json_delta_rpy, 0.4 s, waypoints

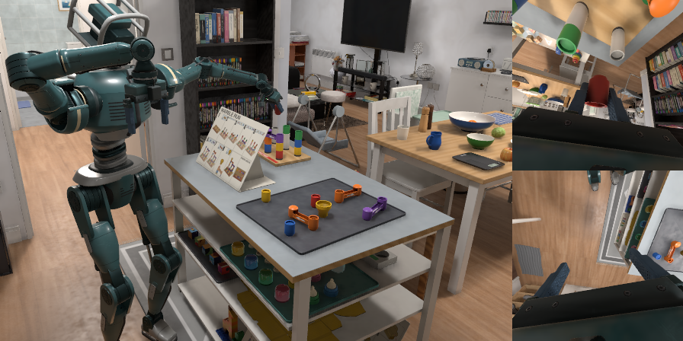R 442 -187 431, 0 0 -100, 0 100 0, 110. L 165 895 220, 9 63 -77, -99 15 1, 35. Base. Camera 1402 -973 779, -55 75 -38, 80 60 1

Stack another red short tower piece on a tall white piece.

{"right": {"position": {"x": 0.2, "y": 0.0, "z": 0.1}}, "left": {"position": {"x": -31.9, "y": 25.4, "z": -53.3}, "rotation": {"roll": 0.6, "pitch": 0.1, "yaw": 2.0}, "grip": 0.22}, "base": {"forward": 0.2, "left": -0.1, "turn_left": 0.0}}
